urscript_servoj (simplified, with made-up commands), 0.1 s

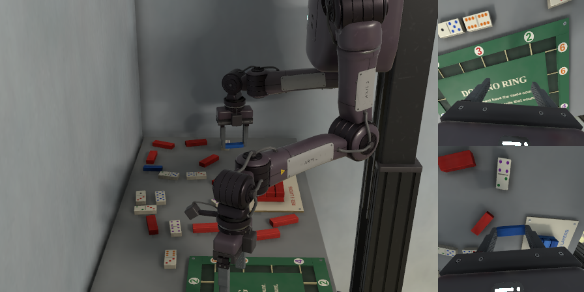R joints -24 -3 5 111 15 -86 59, 318 -268 66, 0 -1 -100, -98 -18 0, 59. L joints -7 -5 34 100 27 -91 99, 322 439 76, 0 0 -100, -34 -94 0, 90. Torso joints 859. Base. Camera 330 1409 813, 2 -91 -41, -100 -2 0
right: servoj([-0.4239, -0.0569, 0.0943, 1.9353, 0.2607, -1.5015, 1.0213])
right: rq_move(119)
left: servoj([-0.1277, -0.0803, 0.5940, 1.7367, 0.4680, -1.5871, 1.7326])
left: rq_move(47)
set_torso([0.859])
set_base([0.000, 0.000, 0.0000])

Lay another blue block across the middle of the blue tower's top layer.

right: servoj([-0.5944, -0.0532, -0.0078, 2.0362, 0.3365, -1.4313, 1.1124])
right: rq_move(141)
left: servoj([-0.1268, -0.0794, 0.5931, 1.7354, 0.4681, -1.5868, 1.7333])
set_base([0.000, 0.000, 0.0001])
